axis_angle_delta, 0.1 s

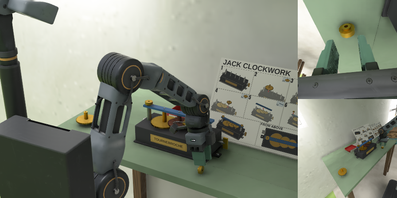R 402 -154 57, -3 -17 -99, 100 1 -4, 36. Base. Camera -885 -710 893, 79 46 -41, 49 -87 -3

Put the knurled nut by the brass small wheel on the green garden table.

position: 0.0 -0.5 0.1; rotation: 1.00 -0.03 -0.02 11.8
